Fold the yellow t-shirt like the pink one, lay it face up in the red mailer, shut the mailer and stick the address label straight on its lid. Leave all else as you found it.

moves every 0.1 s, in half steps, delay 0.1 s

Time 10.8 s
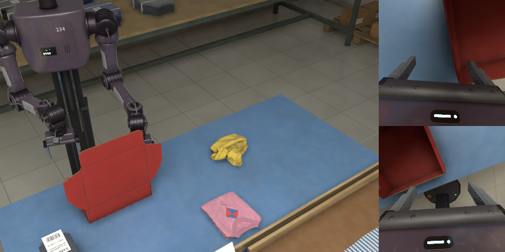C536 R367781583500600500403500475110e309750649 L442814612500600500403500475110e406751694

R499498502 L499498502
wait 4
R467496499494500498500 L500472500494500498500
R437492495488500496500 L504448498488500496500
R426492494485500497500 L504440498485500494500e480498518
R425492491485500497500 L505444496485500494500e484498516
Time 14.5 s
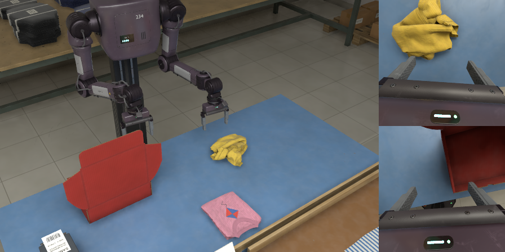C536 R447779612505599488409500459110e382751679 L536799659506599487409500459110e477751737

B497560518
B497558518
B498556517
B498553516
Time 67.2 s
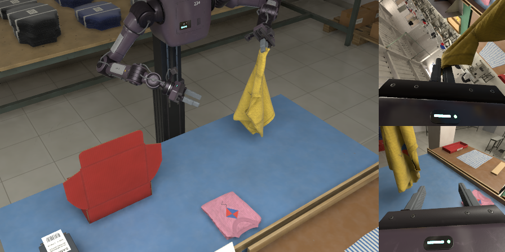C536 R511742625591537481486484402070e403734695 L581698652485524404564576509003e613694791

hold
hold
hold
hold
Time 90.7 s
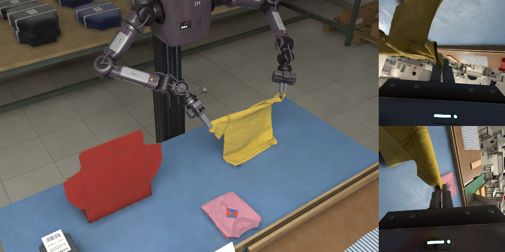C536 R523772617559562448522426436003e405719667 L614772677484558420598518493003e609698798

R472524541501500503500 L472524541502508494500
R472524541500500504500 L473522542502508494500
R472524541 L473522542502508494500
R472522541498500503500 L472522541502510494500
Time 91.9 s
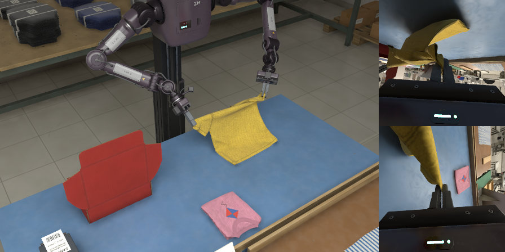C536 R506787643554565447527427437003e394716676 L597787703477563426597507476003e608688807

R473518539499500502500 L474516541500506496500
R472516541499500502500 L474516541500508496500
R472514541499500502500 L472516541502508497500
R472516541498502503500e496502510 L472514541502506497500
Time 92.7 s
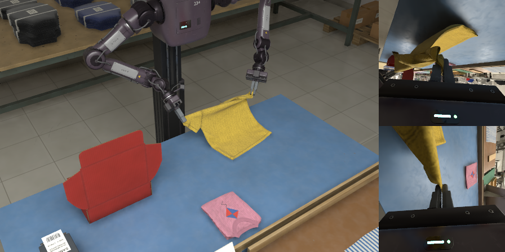C536 R494795661552566446529427438003e391716682 L585794721473566430594502466003e607684810

R473510539498500503500 L474510538500506496500
R482506524 L482506524
hold
hold
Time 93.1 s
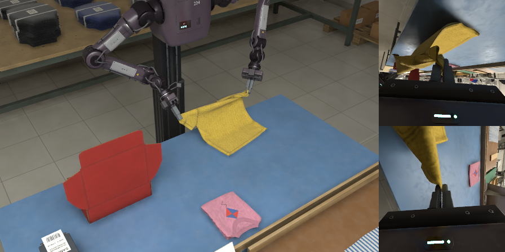C536 R490797668551567445530427439003e390717686 L581796728472566431593500463003e607682810

hold
hold
hold
R496498502
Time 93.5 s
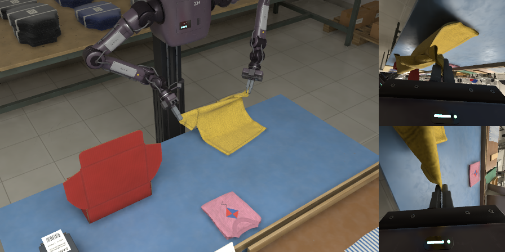C536 R490797667551567445530427439003e390717686 L581796727472566431593500463003e607682810

hold
hold
hold
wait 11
R497516505502500501500 L496514507501504498500
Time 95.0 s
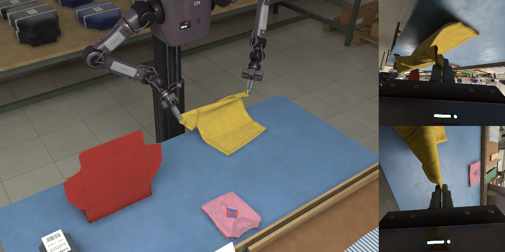C536 R490796668551567445530427439003e390717686 L581796727472567431593500463003e607682810

R495532508 L495530511502508497500
R494536513503500502500 L494536513502508497500
R494536513 L495536511500508496500
R492536512503500502500 L494536513500508496500
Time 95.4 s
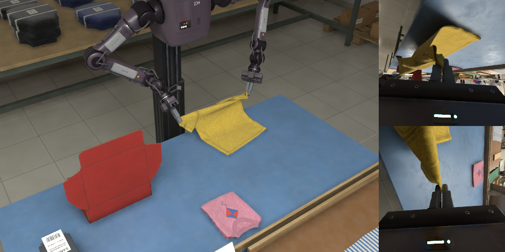C536 R489802669550568446531428437003e391719687 L581802729471568433591499459003e606686810

R492536512 L494534513502508497500
R494534513502500504500 L496534514502508497500
R494534513 L495534511502508497500
R495534511503500502500 L495534511499508497500
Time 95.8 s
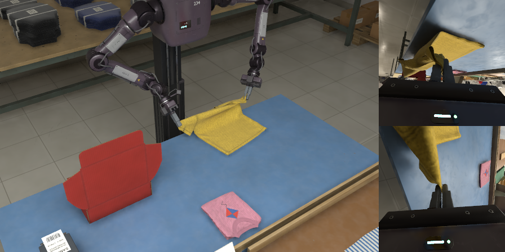C536 R488810672549570448532430436003e392723690 L580810732468569435588497453003e605693810

R494534513 L497534512499508497500
R494534513502500501500 L495534516501506498500
R495534516502500504500 L496534514501506498500
R496534514502500504500 L498534515500508496500
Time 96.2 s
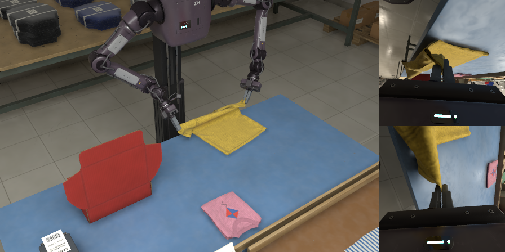C536 R488818674548571449533432435003e394726692 L579818734465569437586496448003e604699809

R498532515503500502500 L498534515500508496500e499522487
R496532514503500502500 L498534515501508498500
R496530514 L499530513501506498500
R496518510 L496518510
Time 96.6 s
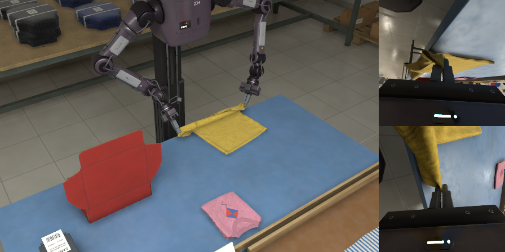C536 R487826677546574451534434433003e397729695 L579826737463570439582494443003e603704806

hold
hold
hold
hold
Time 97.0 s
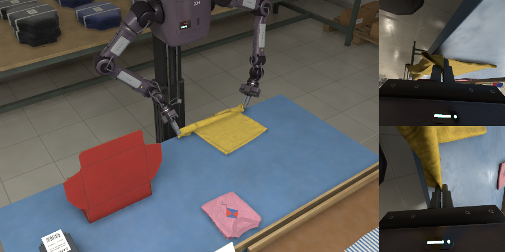C536 R487828679546574451534434433003e398731696 L578828738463571440582494442003e602706806

hold
hold
hold
hold
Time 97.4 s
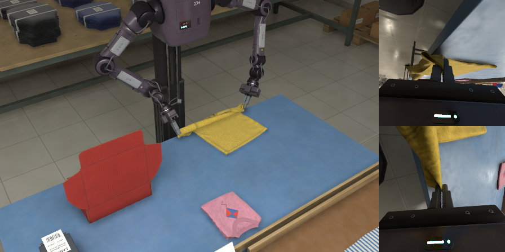C536 R487828678546574451534434433003e398731696 L579828738463571440582494442003e602706806

hold
hold
hold
R508482491 L505480492
R517464480 L513462480
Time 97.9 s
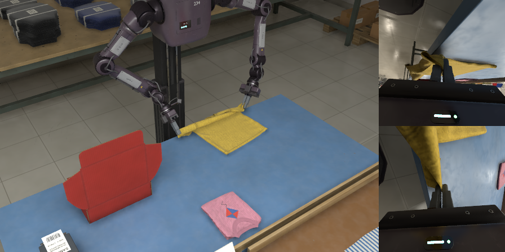C536 R487828678546574451534434433003e398731696 L578828738463571440582494442003e602706806

R519464474 L517460473
R519470474 L515466472
R518478476500500500500 L516476475
R517486477 L516484475
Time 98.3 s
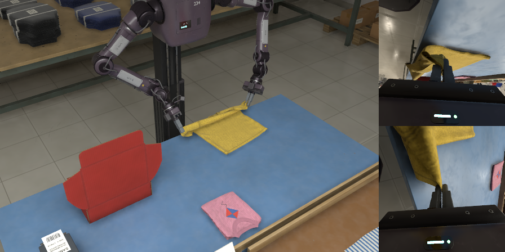C536 R492820673546574451534434433003e397729693 L583820732463571440582494442003e605701806

R515494476 L516492475
R515500476 L516500475
R513506475 L514506474
R512510477 L515510472
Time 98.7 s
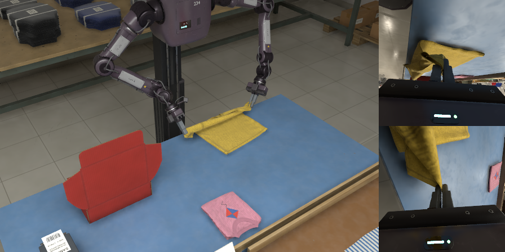C536 R496820667546574451534434433003e398729691 L586819726463571440582494442003e605702805

R512516477e516508486 L517516473
R514520478 L515520472
R513528480 L517528473
R510532480 L516530475
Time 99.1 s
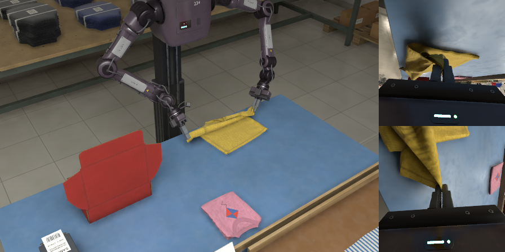C536 R499824662546574451534434433003e402732688 L591824720463571440581494442003e605707801

R505520489 L507518485
hold
L499500502
hold
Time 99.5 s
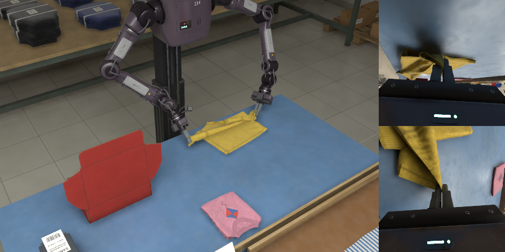C536 R501827660546574451534434433003e405734689 L592827717463571440582494442003e604712797

hold
L499498502
hold
hold
R497500501500500500510 L497498501500502500507
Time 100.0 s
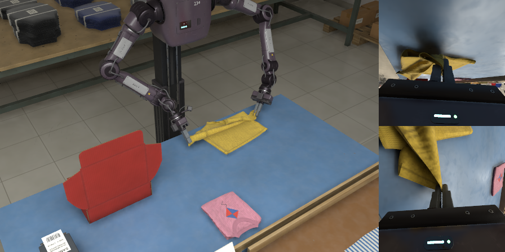C536 R501827660546574451534434433003e405734689 L592827717463571440582494442003e604712797

R497500501500500500507
hold
hold
hold
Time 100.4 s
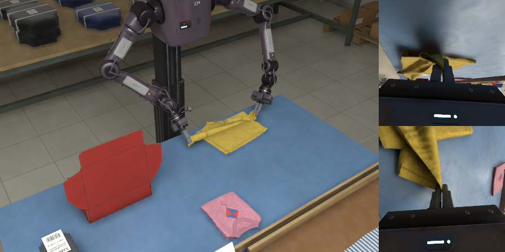C536 R501828660546574451534434433006e405734689 L592827717462571440581494442003e604712797

L499498502498500499497
L499498502498500499495
L497498501500500500495
R499498502500500500508 L497498501500500500513
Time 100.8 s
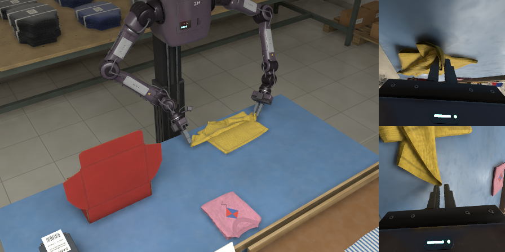C536 R501828660546574451535434433009e405734689 L592827717462570440581494442007e604712797

hold
hold
hold
hold
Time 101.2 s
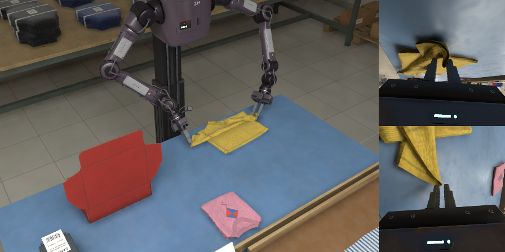C536 R501827660546574451535434433012e405734689 L592827717462570440581494442020e604712797

hold
R497500501500500500508 L497500501500500500510
hold
hold
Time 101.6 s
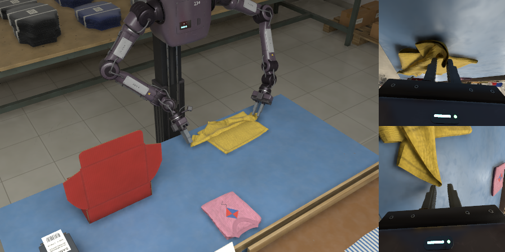C536 R501827660546574451535434433025e405734689 L592827717462570440581494442020e604712797

hold
R497498501 L499496502
R486482508 L506482513
R472462518 L514462526
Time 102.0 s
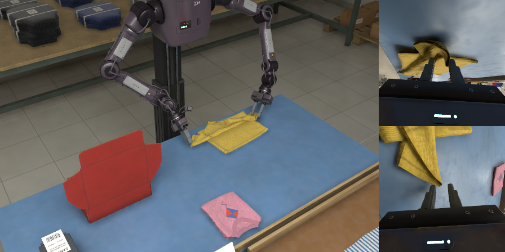C536 R501827660546574451535434433025e405734689 L592827717462570440581494442030e604712797

R464450522 L519450533
R463446521 L518446535500498500500
R476458516502500501500 L512458522507488504500
R491476506504498505503 L504474505514478509500
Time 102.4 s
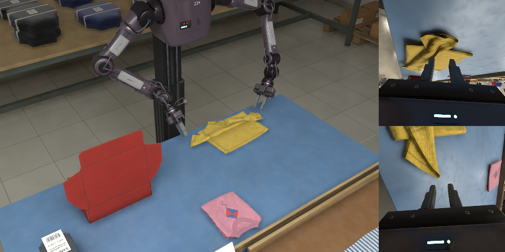C536 R494817664546574451535434433025e397727687 L597818724463571440581494442030e606702803

R504486498506498506500 L500484496516474512500
R508490495506498506500 L502488494516472512500
R511490498506498506500 L502488494516470512500
R511490498507498507500 L500488496516470512503
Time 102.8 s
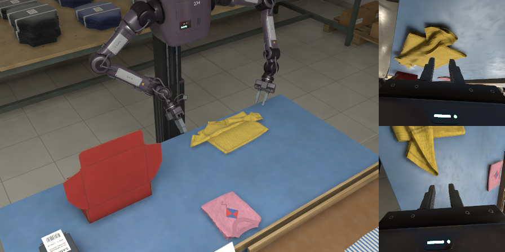C536 R494813664543578454538439431028e395724685 L598813723468575441591507459030e607697805

R514490497507498507500 L500488493516470512500
R518490495505498508500 L501490491517472511500
R520490494505498508503 L499490490517472511500
R521492492506498506500 L500490488516472512500
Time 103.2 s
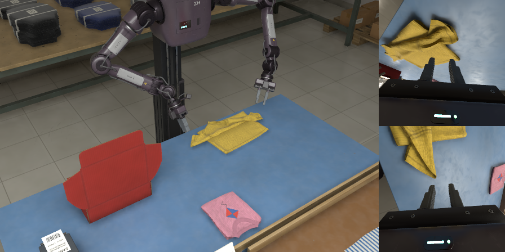C536 R498811663539582459543444429028e397725683 L598811722474579445596519482032e607695805

R521492492506498506500 L500492488516470512500
R521492492506500506500 L499492487516470512500
R523494493506498506500 L500492486516472512500
R525494490507498507500 L501492487518472513500
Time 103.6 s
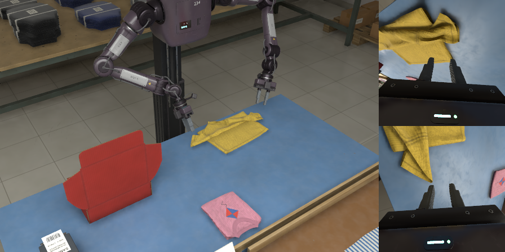C536 R503810661535586463546449427031e400727682 L599810719478583449595529507033e607695805

R527496491507498507500 L499494487519472512500
R526496493506498506503 L500496486517472511503
R526496493506498506500 L500496486516470512500
R524496492505498508504 L497496486516470512500
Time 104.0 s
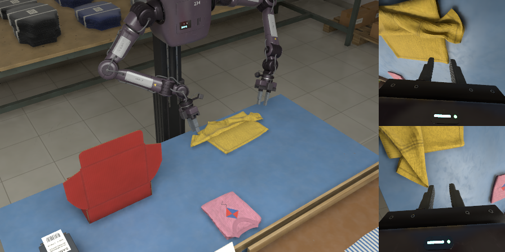C536 R509809659531589468550456426031e406732683 L599809716480588456588536532033e608697803

R523498493505498508500 L499496487517472511500
R523498493506498506505 L499498487517472511500
R523498493507498507500 L499498487516470512500
R523500493507500507500 L498498489516470512500
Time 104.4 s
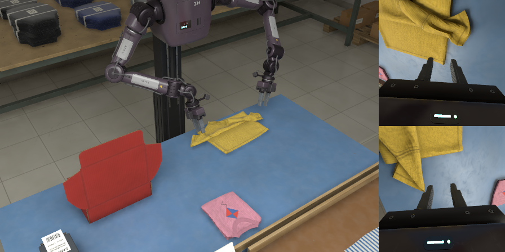C536 R515808658527592472553462425036e414739686 L599808713481591463574538555036e608701799

R520500494506500506500 L498498489515470510500
R519500496506498506500 L499500487511468505500
R518502495506498506500 L499502487511468502500
R518502495504498505500 L498502489509468501500
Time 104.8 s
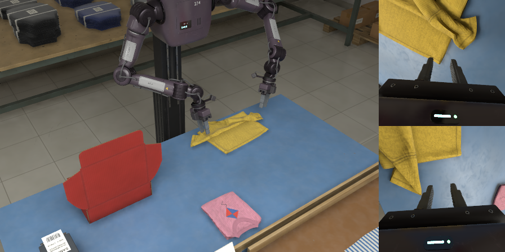C536 R520809656522595477556468423036e423744690 L600808710483593469556536575036e608705796

R518504495504498505500 L500502488509466501500
R519506496506498506500 L499504487511466502500
R520506494506498506500 L499506487510468499500
R520506494506498506500 L497508486510468499500
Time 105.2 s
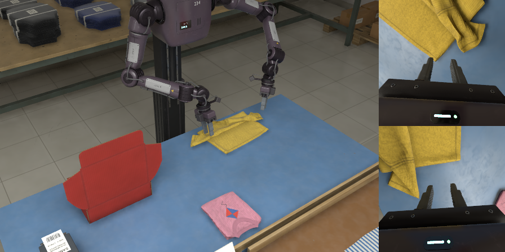C536 R525810655518597481558474423036e433747692 L600810707489595472533530589036e607709793

R518510495506498506500 L499508487509466501500
R519510496507498504500 L498508489511466502500
R518510497506498506500 L496510488511468502500
R519510496506498506500 L497510486509468501500
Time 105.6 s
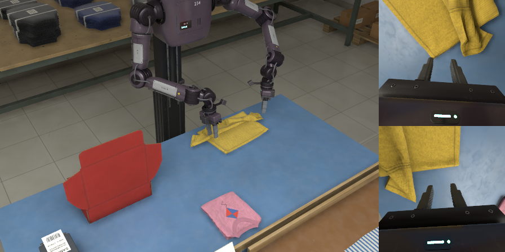C536 R530812653514598486561480423036e442749692 L600812704494597478509523597036e606714788

R519512496506498506500 L499512487509466501500
R519512496504498505500 L498514489509466501500
R519514496504498505500 L496514488509466501500
R519514496507498504500 L496514488511468502500
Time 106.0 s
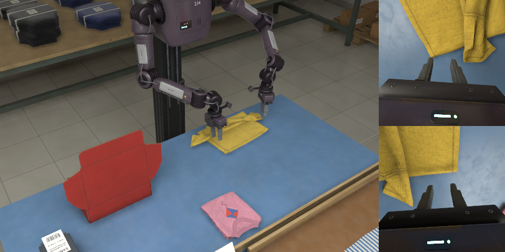C536 R535815652509599490563486423036e451749691 L600815701498599484484516597036e603719783

R518516495507498504500 L496514488511468502500
R519516496506498506500 L496516488509466501500
R519516496506498506500 L496516488509466501500
R519516496504498505500 L496518488511468502500
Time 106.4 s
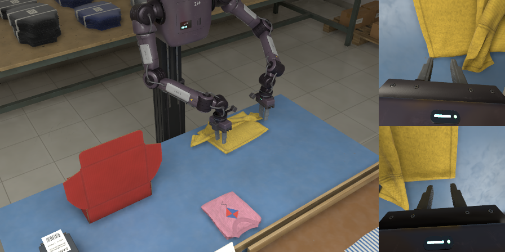C536 R540819651505600495564493424036e459747688 L600819698500600491459508591036e600724775

R518518497504498505500 L494518487512468500500
R517518496506498506500 L494518487509468501500
R511512498 L496512491504478500500
L498504499503492499500
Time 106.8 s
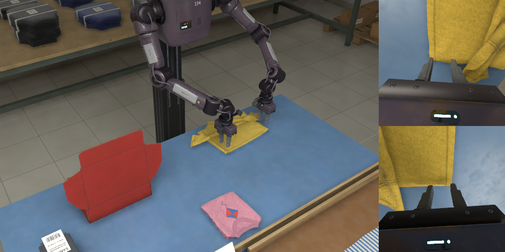C536 R544823650500600499566499425036e468743684 L599823695500600499437501578036e596728767

hold
L496496502
R497498501
hold
